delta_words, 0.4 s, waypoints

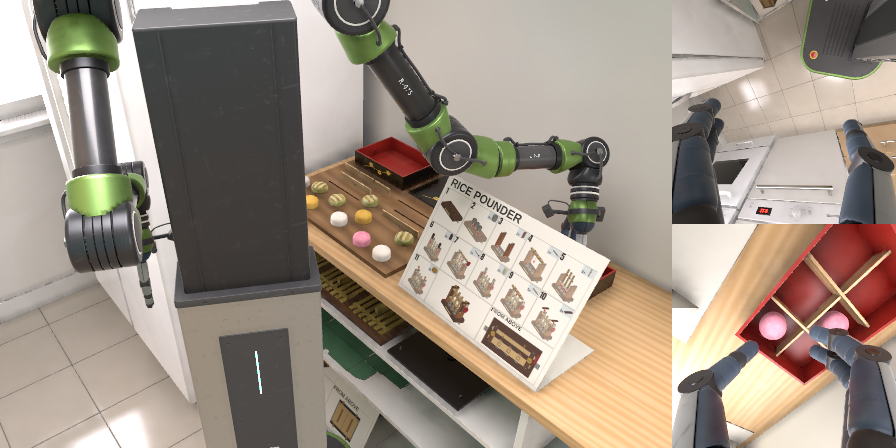R 528 882 1168, -1 100 0, 13 0 99, 54, tips 0 -36 145, 12 35 147, -12 35 147. L -435 863 1100, -5 97 24, 20 25 -95, 126, tips 0 75 145, 12 -74 147, -12 -74 147. Base. Camera 987, -1 56 83, 100 2 0

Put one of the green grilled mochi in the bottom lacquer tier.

R left 93 up 59 away 142 tipnear 1 ccw 28 tipleft 1 open 1i500500500m500501500 L away 1 tipaway 0 B500500500
